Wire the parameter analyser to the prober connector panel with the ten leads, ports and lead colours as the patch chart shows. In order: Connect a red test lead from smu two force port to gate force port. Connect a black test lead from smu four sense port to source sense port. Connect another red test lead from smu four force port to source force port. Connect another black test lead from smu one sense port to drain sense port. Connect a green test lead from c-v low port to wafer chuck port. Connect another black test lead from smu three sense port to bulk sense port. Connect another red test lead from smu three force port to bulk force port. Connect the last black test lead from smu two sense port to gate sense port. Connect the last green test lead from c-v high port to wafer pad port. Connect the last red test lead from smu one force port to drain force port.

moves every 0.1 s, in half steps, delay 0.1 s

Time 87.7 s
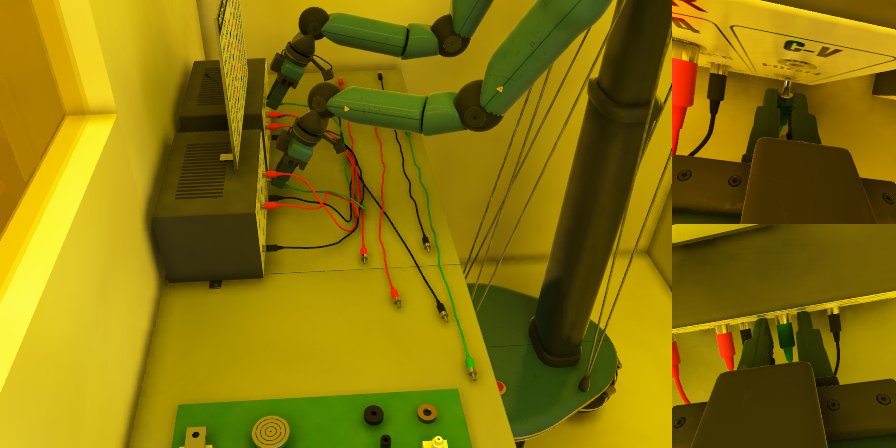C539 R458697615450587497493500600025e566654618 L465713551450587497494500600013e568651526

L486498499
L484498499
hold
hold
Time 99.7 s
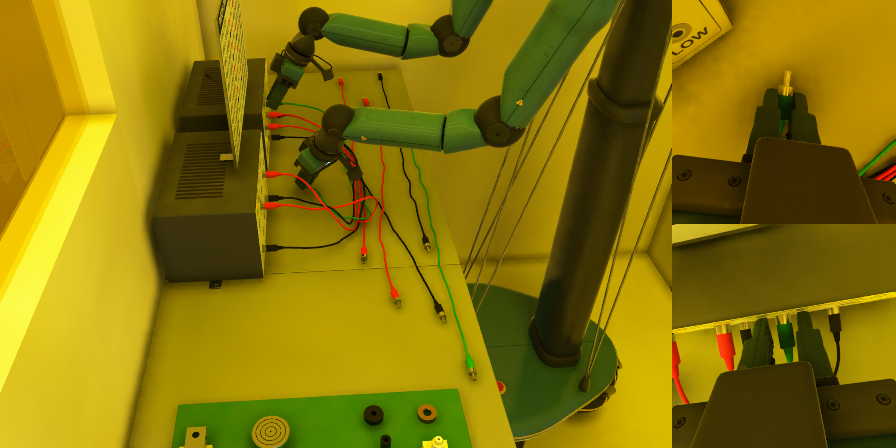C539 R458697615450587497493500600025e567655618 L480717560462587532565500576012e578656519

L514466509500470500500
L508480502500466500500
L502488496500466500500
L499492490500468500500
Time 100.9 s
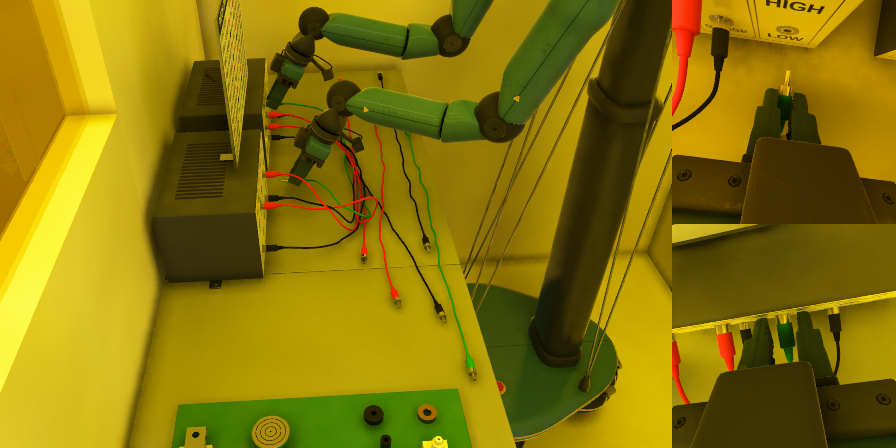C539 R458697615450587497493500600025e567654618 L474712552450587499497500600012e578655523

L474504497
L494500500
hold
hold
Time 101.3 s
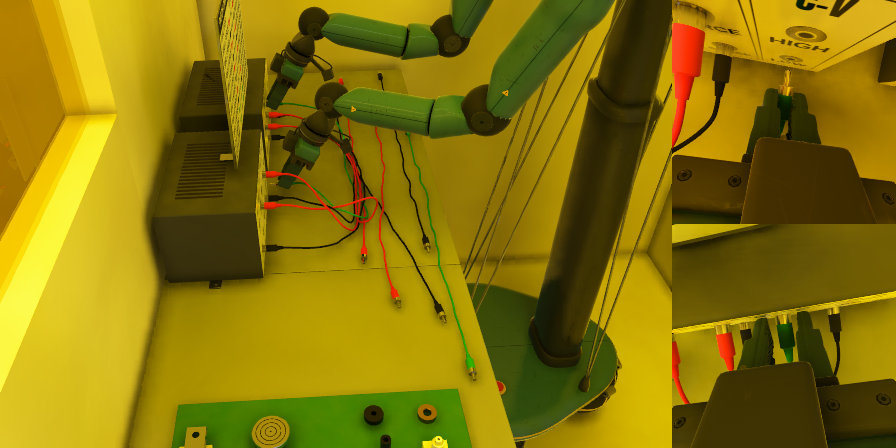C539 R458697615450587497493500600025e567655618 L469713551450587496493501600012e572653525

hold
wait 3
L492498500
L486498499
L484500499
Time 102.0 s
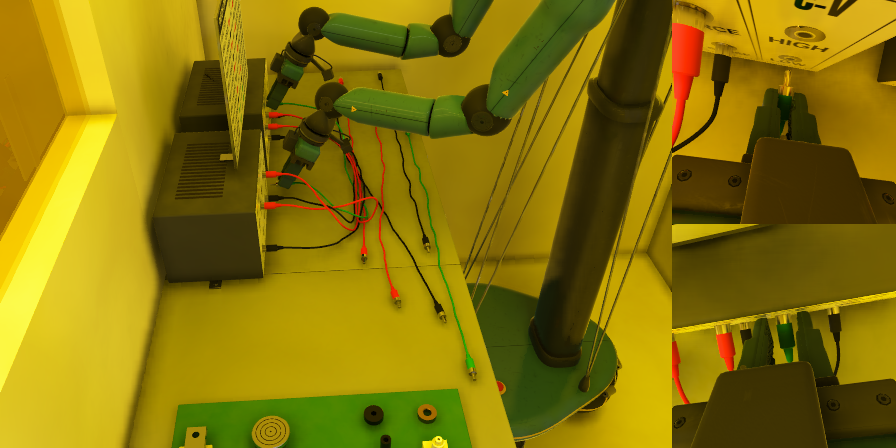C539 R458697615450587497493500600025e567654618 L468713551450587496494500600012e572653525

L484500497
L480498497
L472498497
L462500496
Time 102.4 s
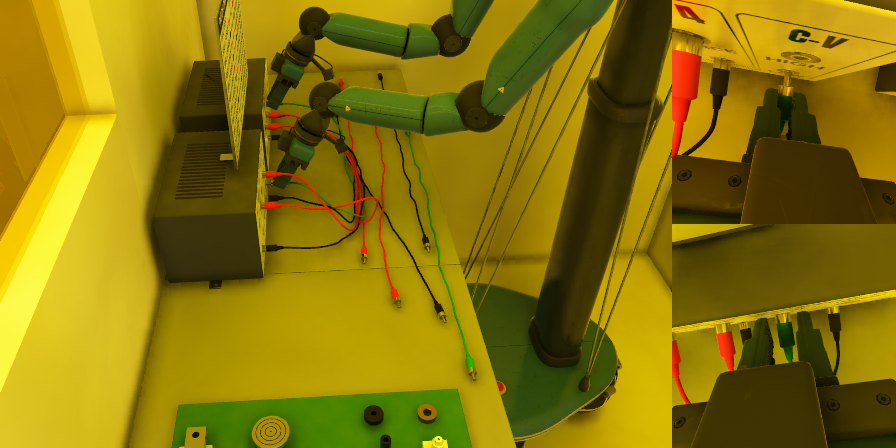C539 R458696615450587497493500600025e567654618 L466712551451587496494501600012e569651526

L466500498502500502500
L472500499
L478500499
L490500499
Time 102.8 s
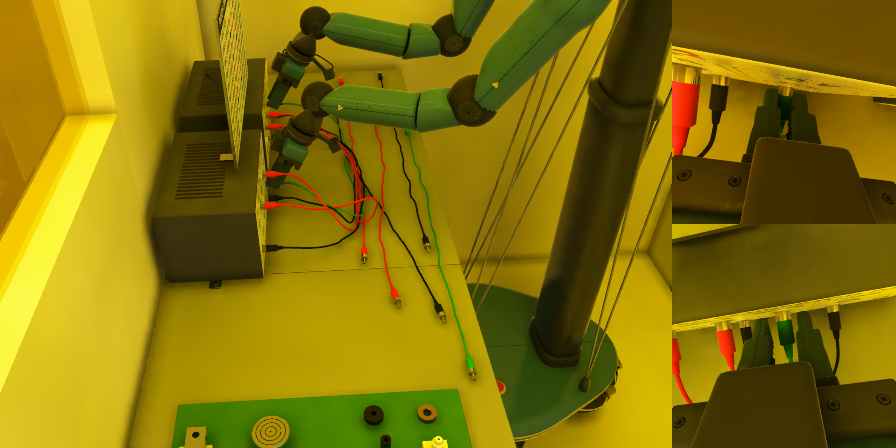C539 R459696615450587497493500600025e567654618 L463712551452588497494500600012e565649526

L502500500
L504500500
hold
hold
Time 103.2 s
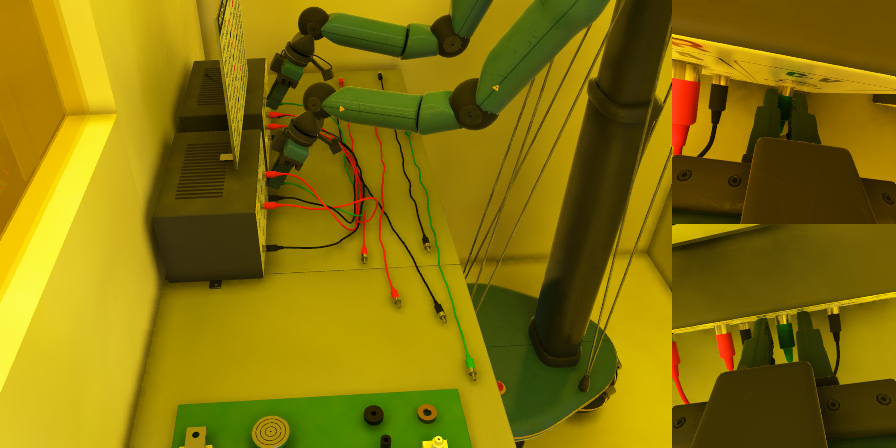C539 R458697615451587497493500600025e567655618 L463712551451587497494500600012e567650526

L500500500500500500512
L498500500
L498500500
hold
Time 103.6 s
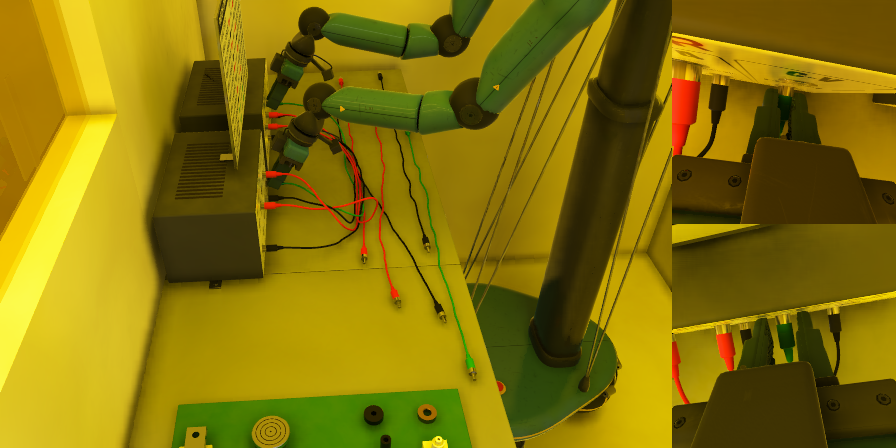C539 R458697615450587497493500600025e566654618 L463712551450587497494500600012e566650526

hold
hold
hold
hold
R510488501 L512486501
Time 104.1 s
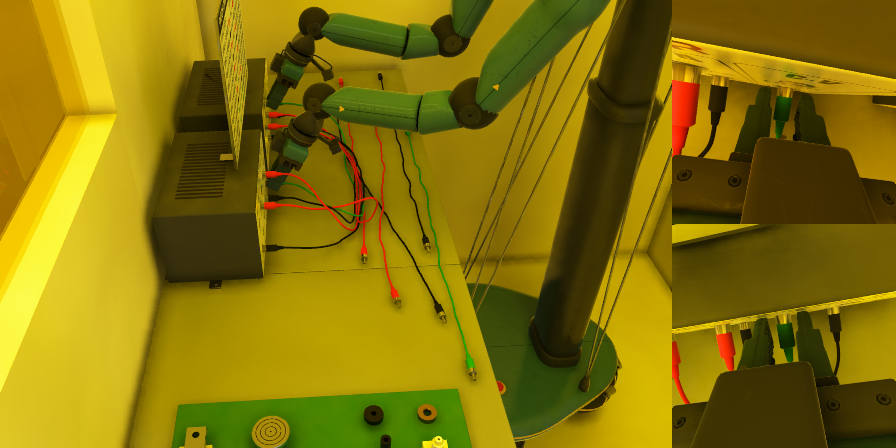C539 R458697615450587497493500600025e567654618 L463713551450587497494500600024e566650526

R524476501500502500500 L524472501500498500500
R544470502500510500500 L540452502500490500500
R560470503500520500500 L554436503500482500500
R560476507500528500500 L562432497500474500500
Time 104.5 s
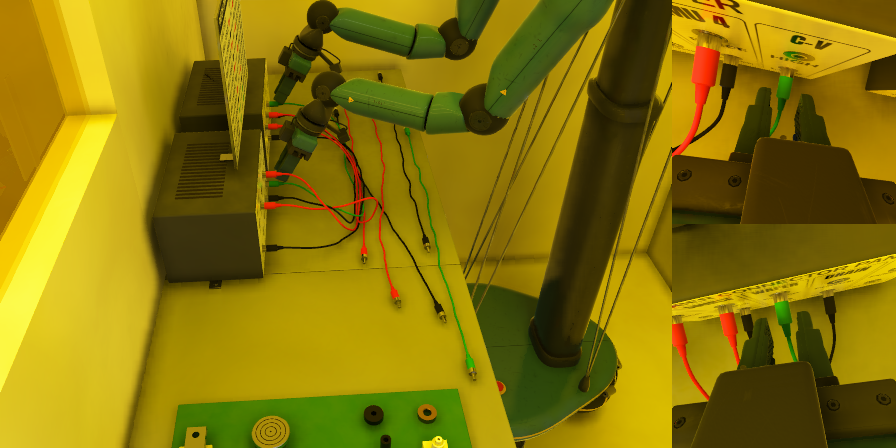C539 R465692615450587499499500600025e571656618 L469705551451587495488500599024e571652525

R550486509500532500500 L563440487498466500500
R537496512500532500500 L559460475498464500500
R529500514500532500500 L556482459500464500500
R523502513500532500500 L555498447500464500500
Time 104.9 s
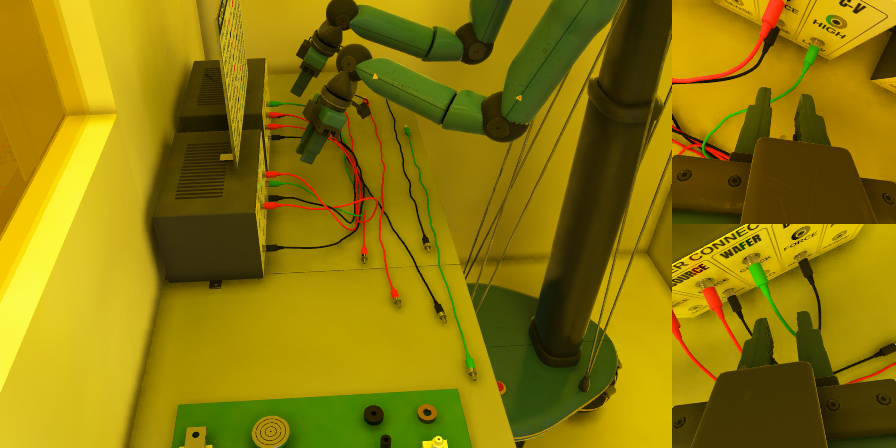C539 R475689618451587511523500597025e580659617 L483693547453586482465500594024e580656524

R523502513502534500500 L555506441500464500500
R525502513502534498500 L555510441500464500500
R523502515500532500500 L557510441498464498500
R521504517500532500500 L557508441498466498500
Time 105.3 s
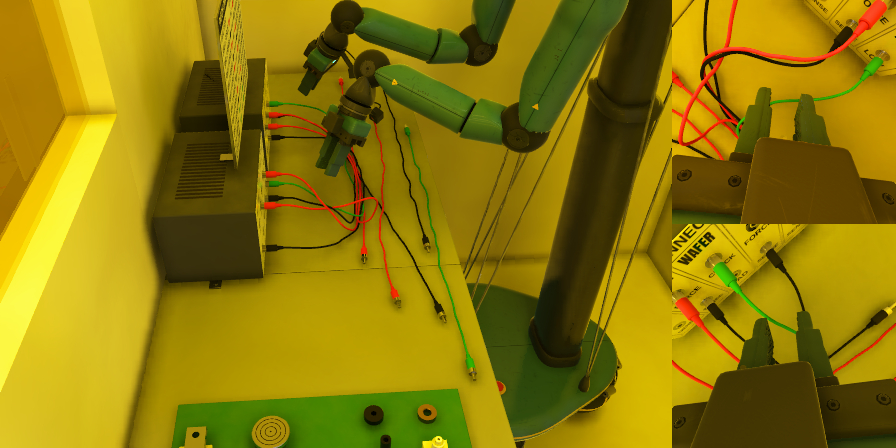C539 R480689621456587524547500588025e583660616 L495695534459587471441499580024e589659520

R519504515500532500500 L555508441500466500500
R519504515500532500500 L555510443500464500500
R519504515500532500500 L555510441500464500500
R519504515500532500500 L555510441500466500500
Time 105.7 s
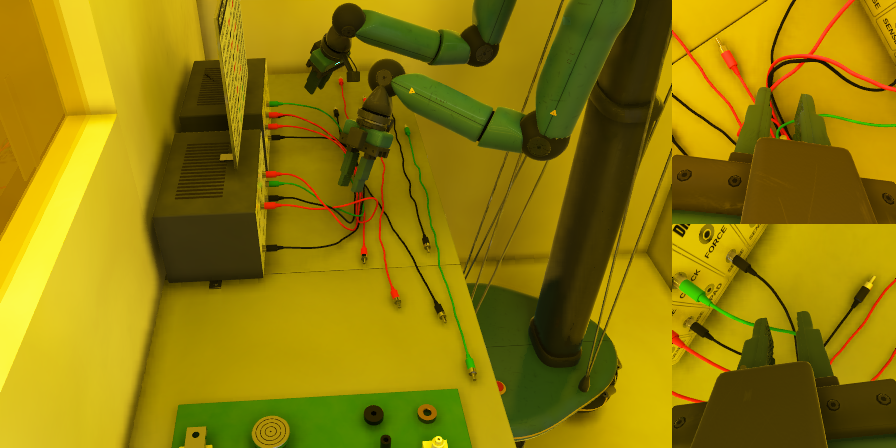C539 R485690624463586534567500574025e583660616 L508697521469587461421499561024e598661515

R521504513500532498500 L557510443498466500500
R521504513500532498500 L557510443498464498500
R519504515500532500500 L557510443500464498500
R519506515500532500500 L557508445500466500500
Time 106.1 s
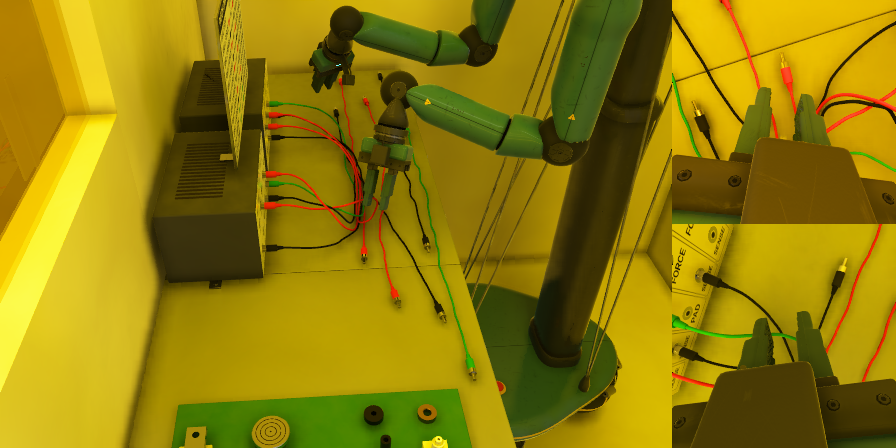C539 R490691627473587542584500555025e582659615 L520699508481587454407500538024e606662512

R521506513500532500500 L557508445498466500500
R521508513500532500500 L555508443498464500500
R521510513500532500500 L557510443500464500500
R521512515500532500500 L557510445500466500500
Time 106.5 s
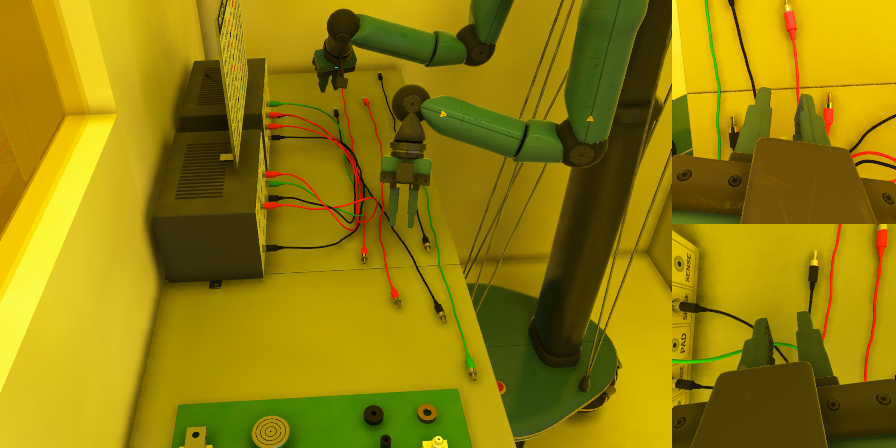C539 R494693631484587547595500532025e581659615 L533701495494587450401500512024e613661510

R519516515500532500500 L553510445500466500500
R517526515500534500500 L545510438498464498500
R515534515500532500500 L535512436498466498500
R511544513500524498500 L519514439500472500500
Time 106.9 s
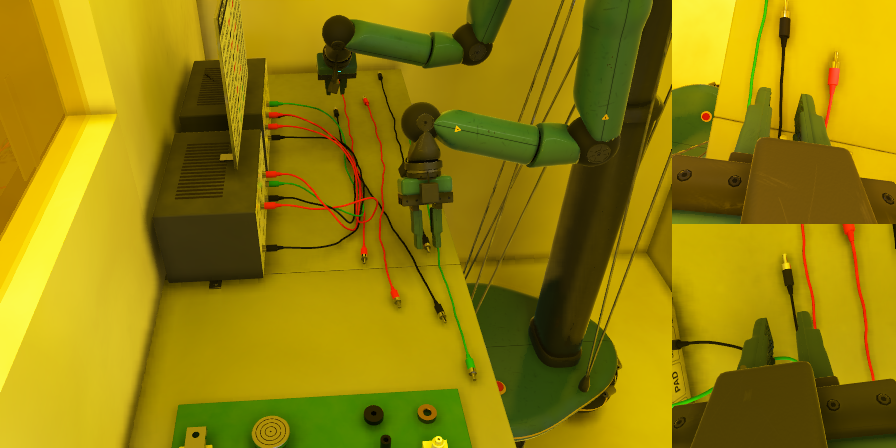C539 R498698634496587550600500507025e579659615 L544704482508587451401500485024e619661510

R506548508500518500500 L505512448500478500500
R502532504500510500500 L498506470498488500500
hold
hold
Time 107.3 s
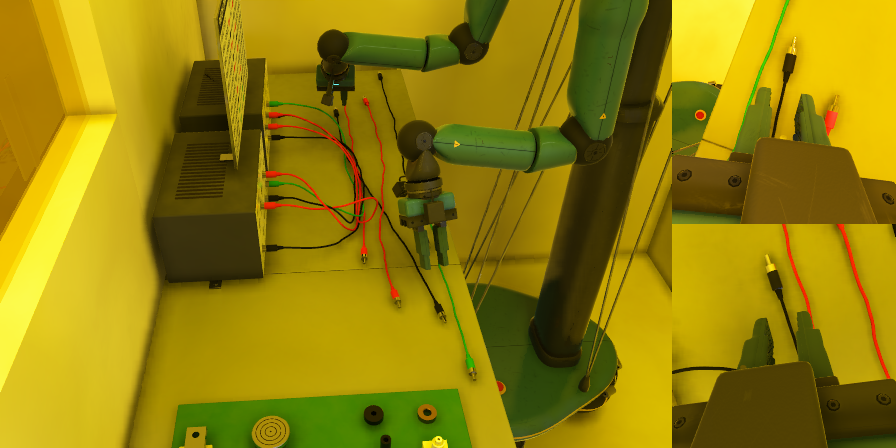C539 R499706636502587550600500496025e577658615 L546706473515587452404500471024e616661512

hold
hold
hold
L500500500
R502498502
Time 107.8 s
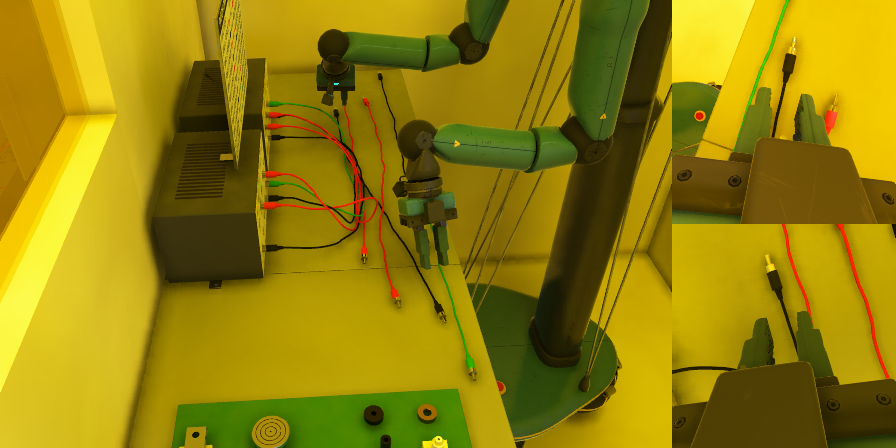C539 R500706636502587550600500496025e577658615 L546706473514586452404500471024e616661512

hold
hold
hold
R499514516500494500500 L503514486500502500500
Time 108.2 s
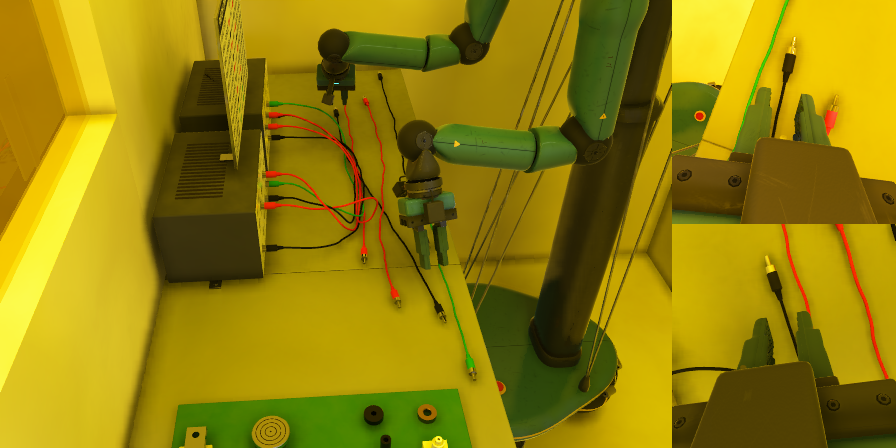C539 R500706636502587550600500496025e578658616 L546706473514586452404500471024e616661512

R496530532500488500500 L506532470500504500500
R496544546500482500500 L510546458500506500500
R495550554500478500500 L510550452500506500500
R496550546500484500500 L508548460500504500500
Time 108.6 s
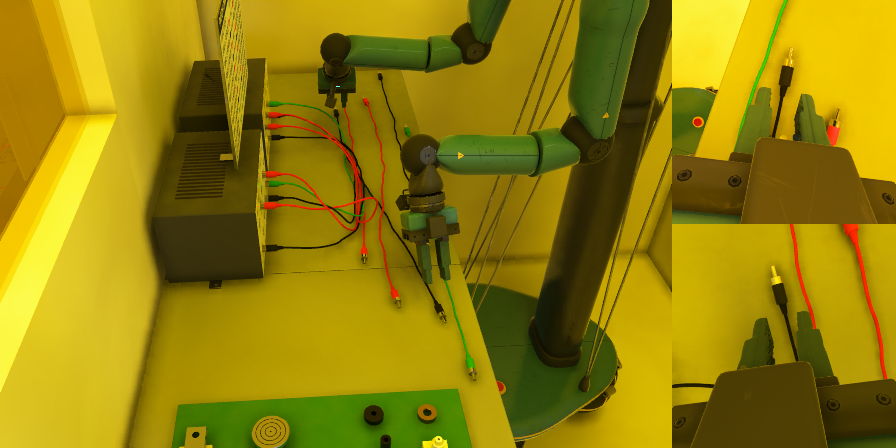C539 R499712642498587550600500504025e580659617 L547712467513587452403500474024e617661512

R496542532500490502500 L505540474
R497532518 L503530484500502502500
R500522508 L500520492
R500510504 L500510496
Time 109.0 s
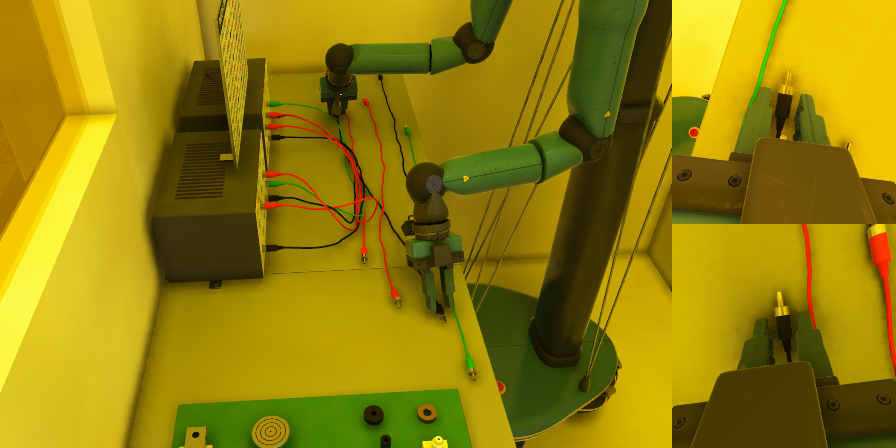C539 R498722650494587549599500513025e581659619 L548721461512587452403500476024e617661513

hold
hold
hold
hold
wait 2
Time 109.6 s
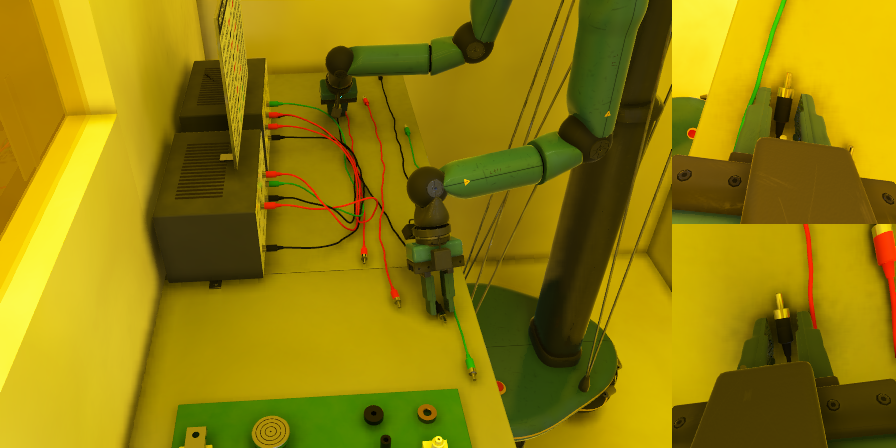C539 R498723650493587549599500513024e581659619 L548723460512587452403500476024e617661513

hold
R500500500500500500482 L500500500500500500482
hold
hold
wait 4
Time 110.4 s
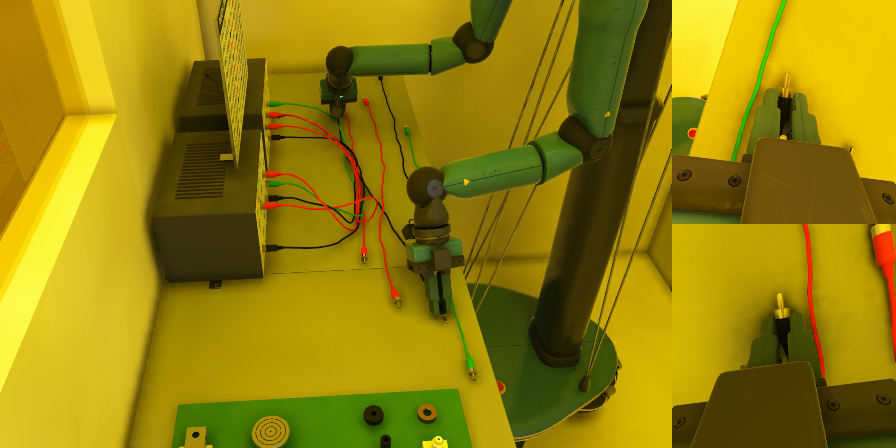C539 R498723650493587549599500513013e581659619 L548723460512587452403500476012e617661513

hold
R500482496500492500500 L500482504500510500500
R501462490502482500500 L499462512500520500500
R503446486502476500500 L495446522498526500500
R503434486502472502500 L488436531496532500500
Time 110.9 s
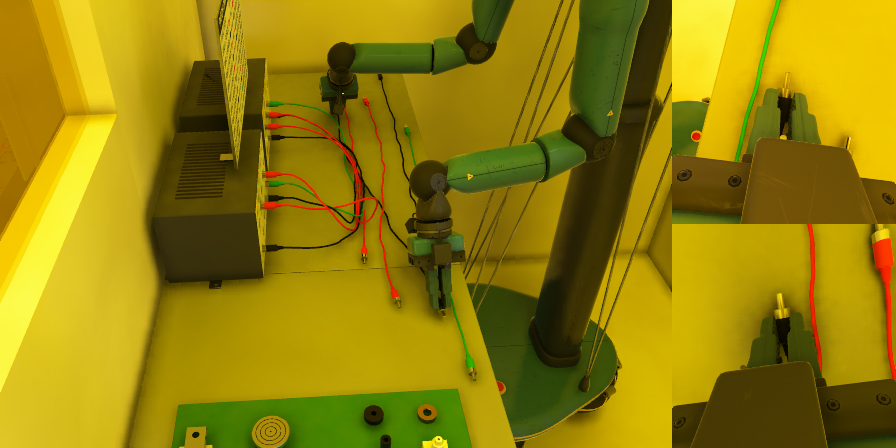C539 R498719649490587549598500520013e584660619 L548719462508587451401500484012e620661514

R502430492504470504500 L474430543494534502500
R500430496506470504500 L463430550494534502500
R498430496508472504500 L457430554494534502500
R498430496508472504500 L457430556492534504500
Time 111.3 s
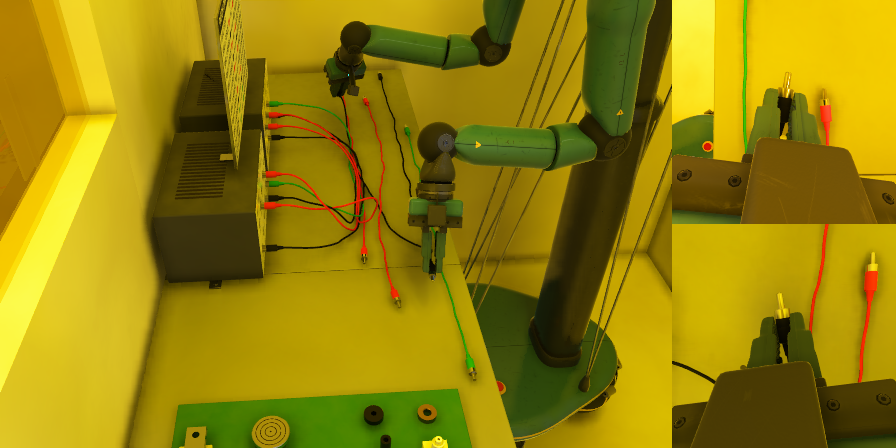C539 R499703647477585548591502541013e592661618 L543703471494585447400499509012e625660513

R498430496508470504500 L457430558492534504500
R500428498508470504500 L459430558494534504500
R500430498506470504500 L457430558494534504500
R498434496506472504500 L457430558492534504500
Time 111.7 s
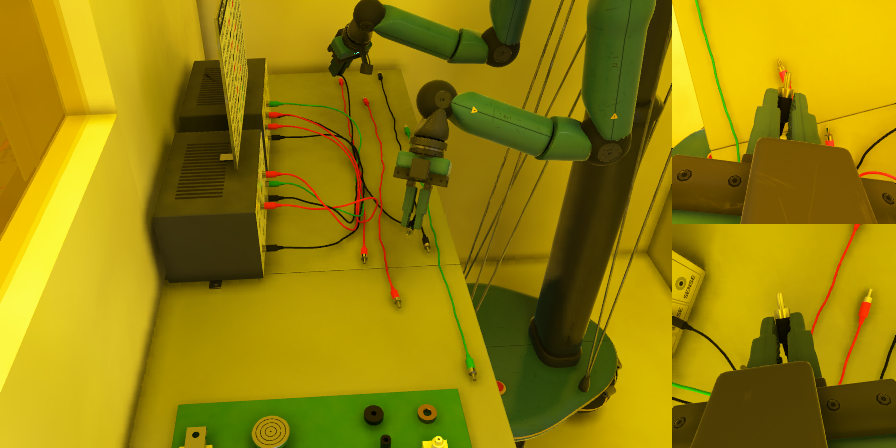C539 R498687646463581546579502561013e597661618 L533688484478581446406498535012e624660510

R494444496506472504500 L455434556492534502500
R490454495506470504500 L453442556494534502500
R484466497504470502500 L451456556496534502500
R480478497502470500500 L447472553496534500500
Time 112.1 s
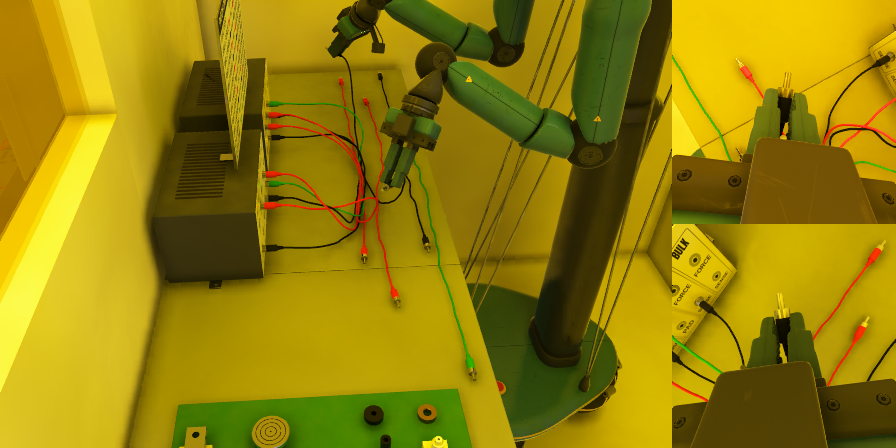C539 R497675645451578539563501578013e599662618 L524673496462577449419499559012e616661509

R476492497502468498500 L443490549498536498500
R472506499500470496500 L440508545500536496500
R466524498498470494500 L436528541502534494500
R460540498498470494500 L432546538504534492500
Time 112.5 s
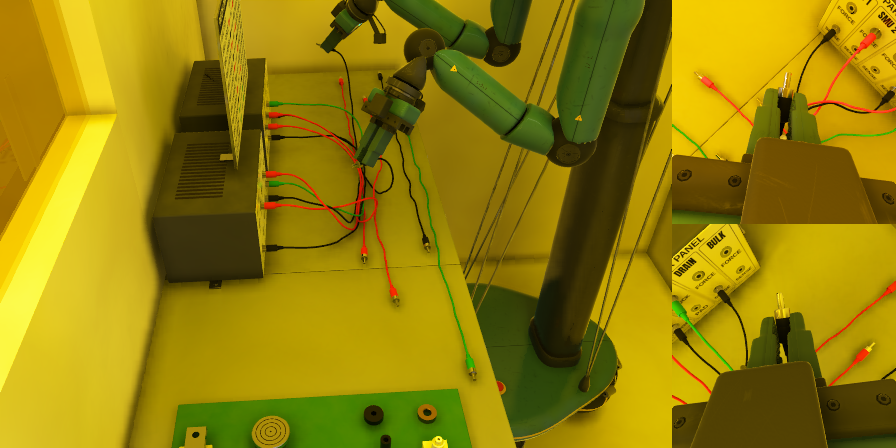C539 R492673644444578528543499590013e596661619 L511670508451577460438501578012e608662511

R454556498498472492500 L432560536506534492500
R452564497499472490500 L432566535506534492500
R454568500497472490500 L432570533505534490500
R454570500497472490500 L432570533505532490500
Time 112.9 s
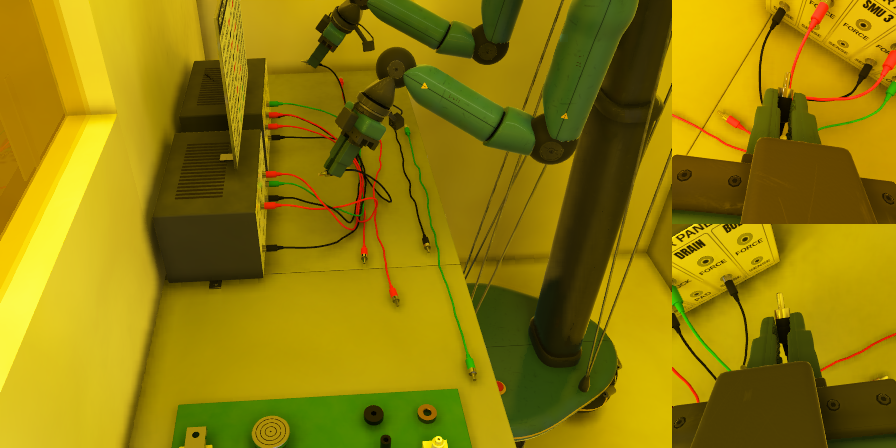C539 R482684644445582514522498598013e589661621 L496683516448582476460502592012e600661513

R454570500496474492500 L434570529506530492500
R456568500498478492500 L437572525506528492500
R458564500498482496500 L443572515504524494500
R462560498498486498500 L452568507502518498500
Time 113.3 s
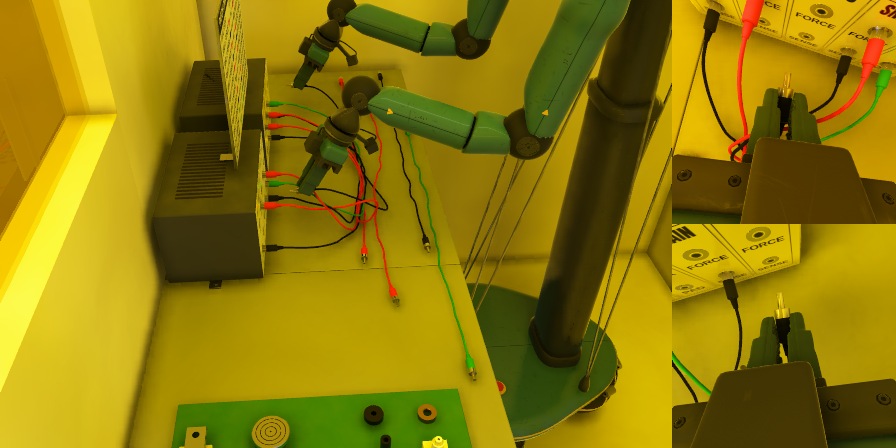C539 R472700644449586501502499600013e579658624 L481699523450586491483501599012e588659514

R470550496500492498500 L462558500500512500500
R478538497502496500500 L474544497500506500500
R488520497 L488524497502502500500
R498504498500498500500 L498508498
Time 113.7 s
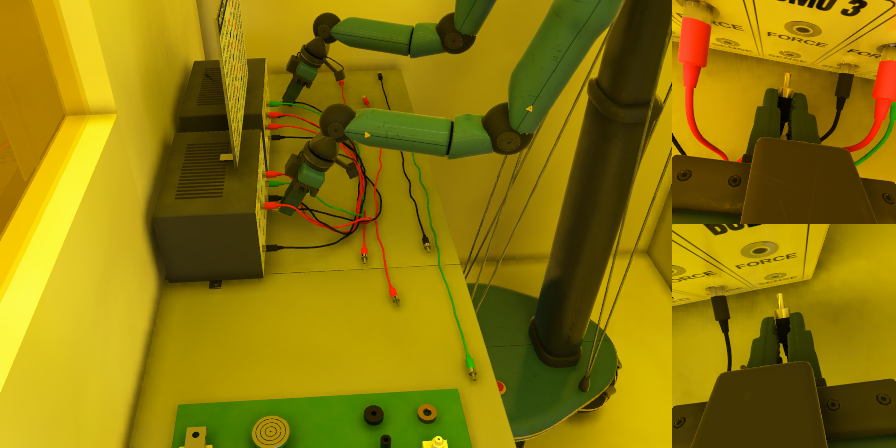C539 R464712643450587497494500600013e571656626 L471711524450587496493500600012e580657515

R502498500 L502502498500500500500
hold
hold
hold
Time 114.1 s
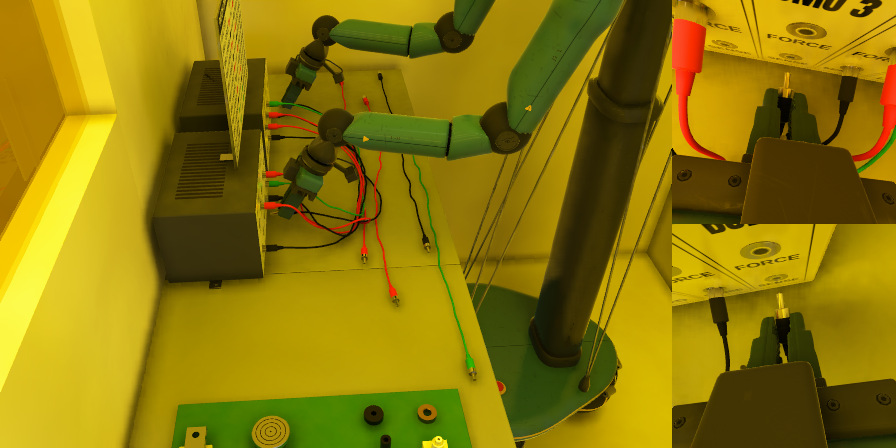C539 R464712643450587497493500600013e570656626 L471712523450587497494500600012e580657515

hold
hold
hold
R492498500 L494498500
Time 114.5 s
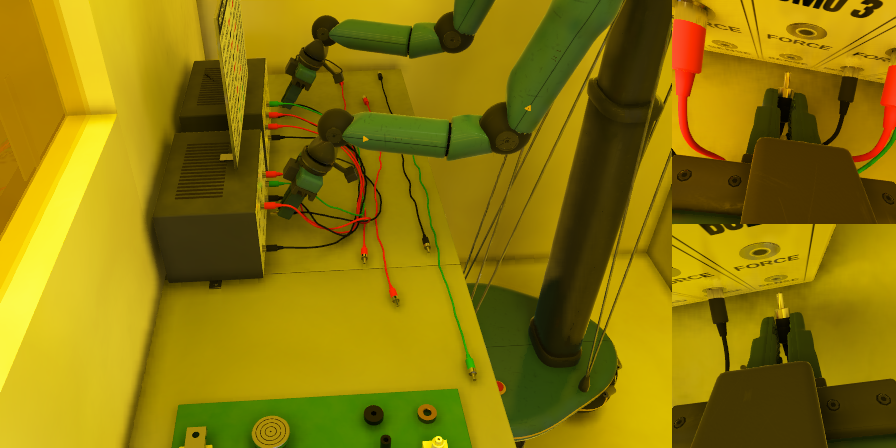C539 R464713643450587497493500600013e570656626 L471713523450587497493500600012e580657515

R484498499 L486498499
R482500499 L482498499
R482502499 L482500499
R480500499 L480500497
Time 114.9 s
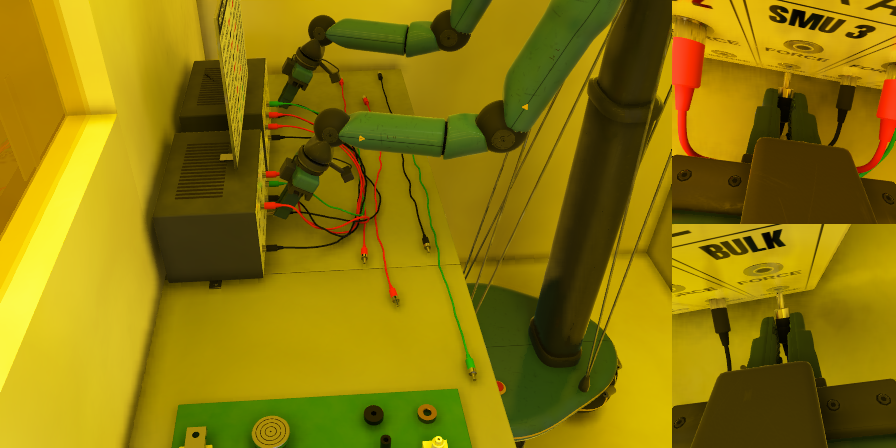C539 R461712643450587497493500600013e568655627 L469712523450587497493500600012e577656515

R476496499 L476498497
R468500498 L472498499
R466498498 L468500498
R472498499 L472500499
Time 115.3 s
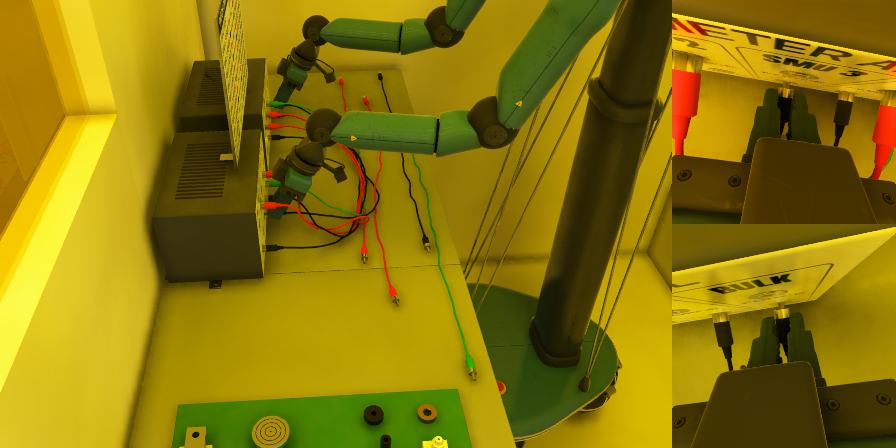C539 R458712643452587497493500600013e563653627 L466712523451587497494500600012e572654515

R478500501 L480500499
R494500502 L496500500
R504500502 L506500500
R506498500 L508500500
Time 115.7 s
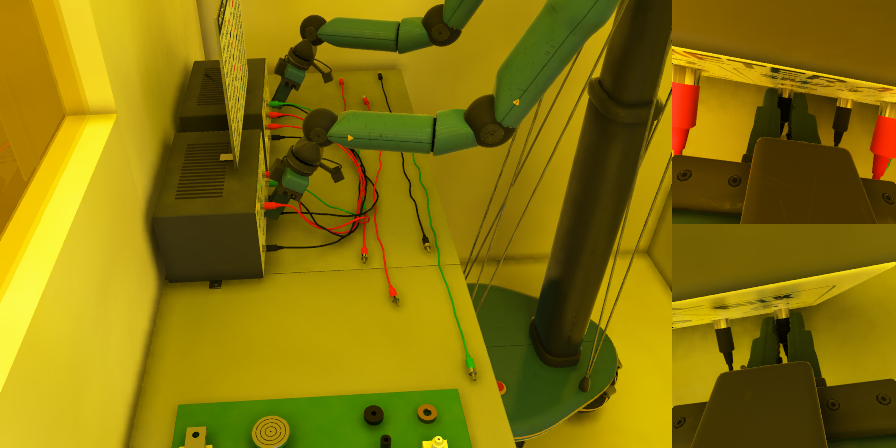C539 R457712643451587497493500600013e563652627 L464712523451587497494500600012e572654515

hold
hold
hold
hold
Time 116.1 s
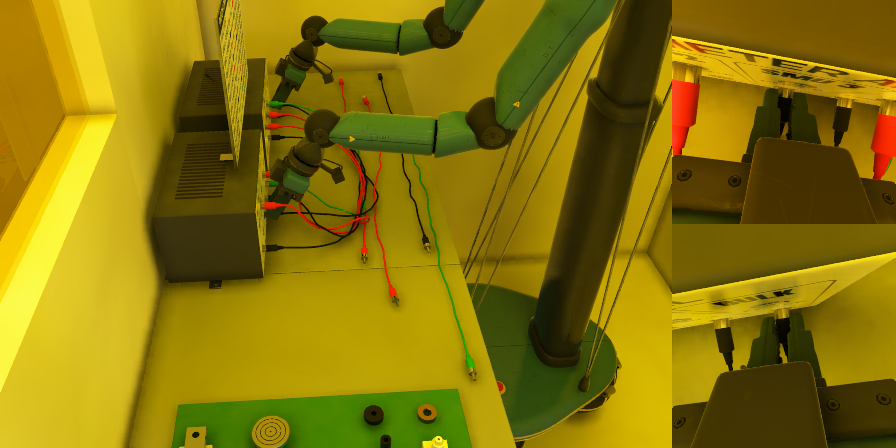C539 R457713643451587497493500600013e564653627 L464712523450586497494500600012e573654515

R500498500500500502512 L502498500500500498512
R498498500 L498498500
R496498500
hold
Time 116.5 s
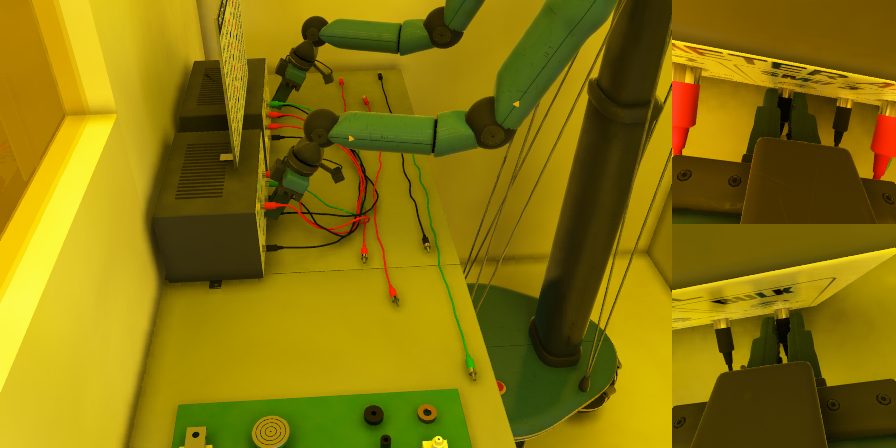C539 R457713643450587497493500600013e564653627 L464712523450587497494500600018e572654515

R500500500
hold
hold
hold
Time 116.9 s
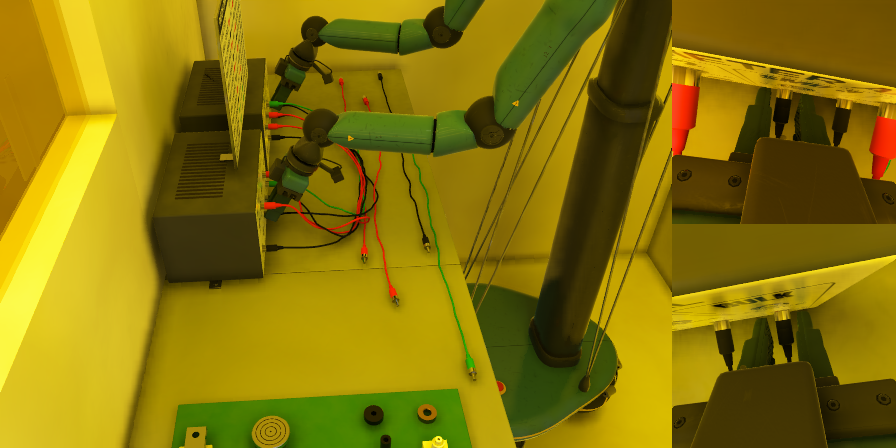C539 R457712643450586497493500600025e564653627 L464712523450587497494500600024e572654515

hold
hold
hold
hold
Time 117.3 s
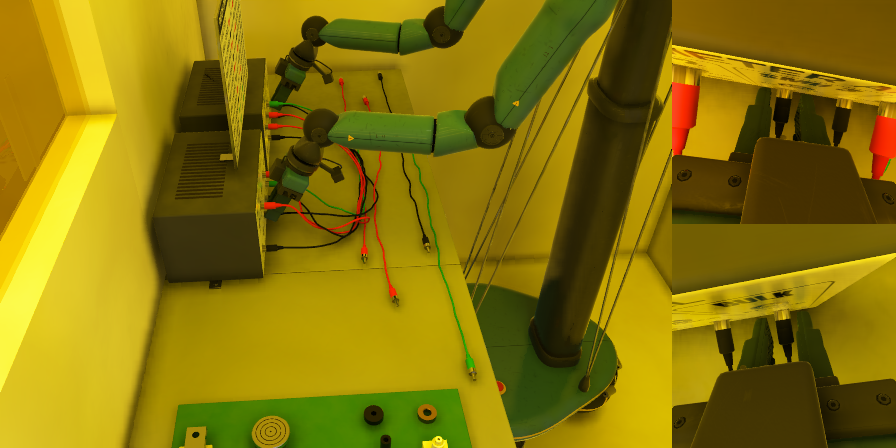C539 R457712643450586497493500600025e564653627 L464712523450587497494500600024e572654515

hold
hold
hold
hold
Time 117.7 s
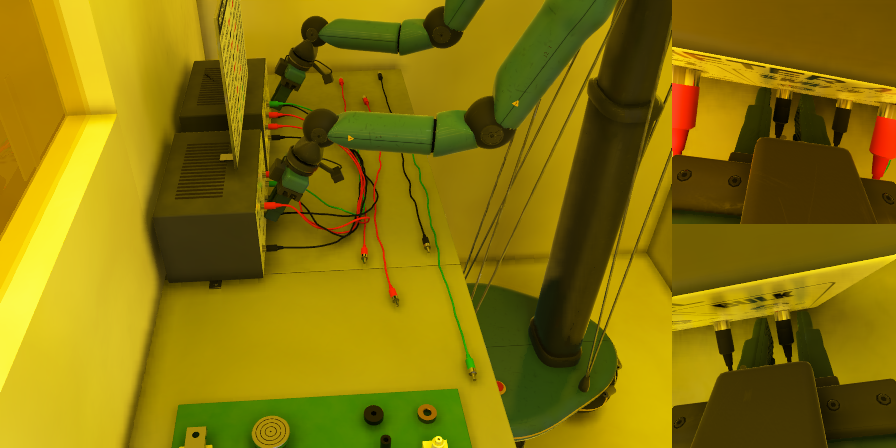C539 R457712643450586497493500600025e564653627 L464712523450587497494500600024e572654515

R512486501 L512488501
R526474501500502500500 L526474501500498500500
R548468503500514500500 L548468503500488502500
R566468505500524500500 L566468503500476502500
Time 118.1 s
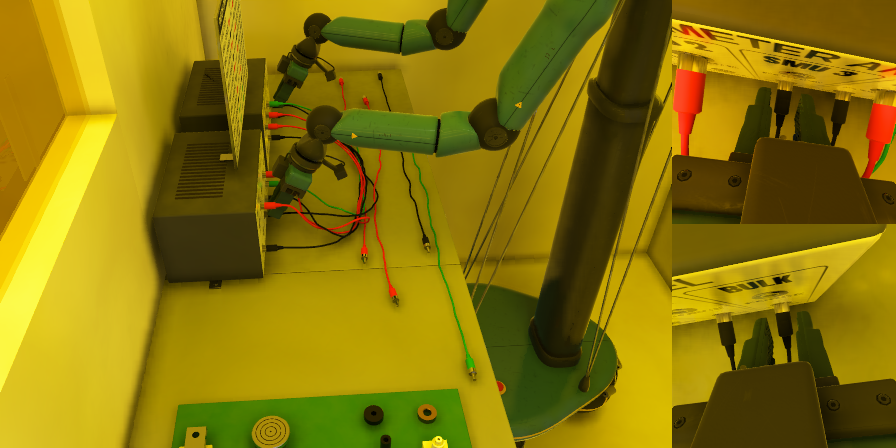C539 R459710643450586497494500600025e567654626 L467710523451587497493500600024e575655515

R565474513500530500500 L566474501500470500500
R553484523500534500500 L554484497500466500500
R540494530500536498500 L542494494500464500500
R530498536500536498500 L534498494500464498500
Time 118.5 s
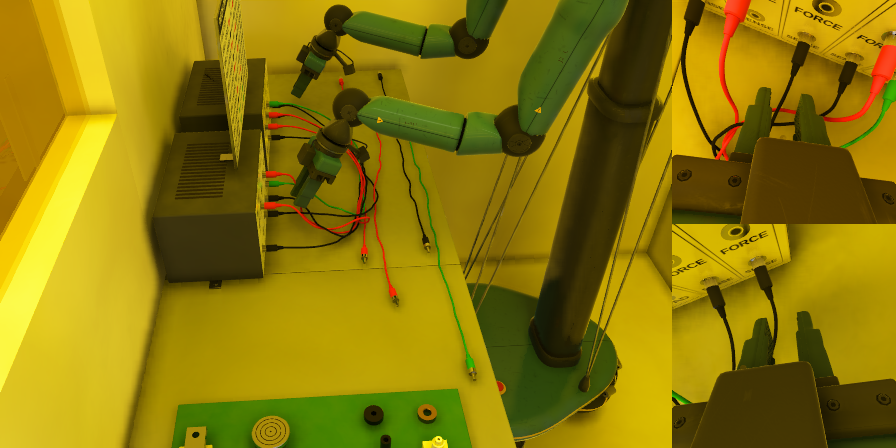C539 R473704646450586508516500599025e580659623 L480704523451586486472499596024e587659515

R526498539500536500500 L530498494500464498500
R528500540500536500500 L530498492498464500500
R528500540500536500500 L532498492498464500500
R528496540500536500500 L532498492500464500500
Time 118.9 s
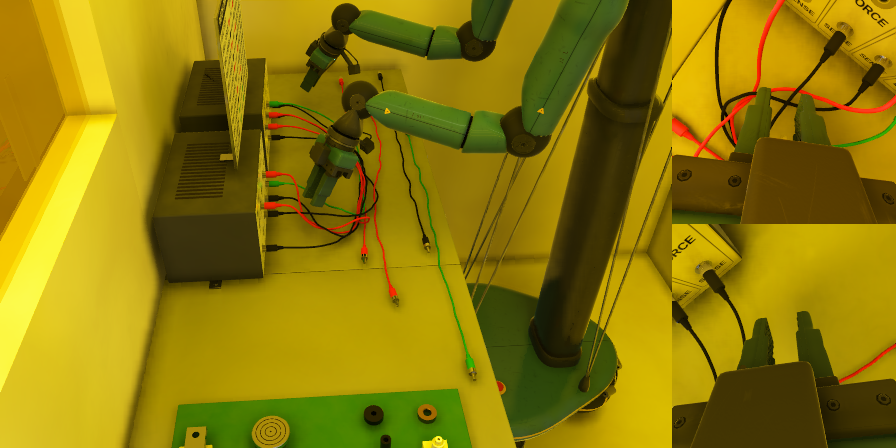C539 R479704654455587521542500591025e584660623 L488704522458586473446500584024e590659516

R526498539500534500500 L530498492500466500500
R526500539500534500500 L528500491500466500500
R526500539500536500500 L526500491500464500500
R526500539500536500500 L528500491500464498500
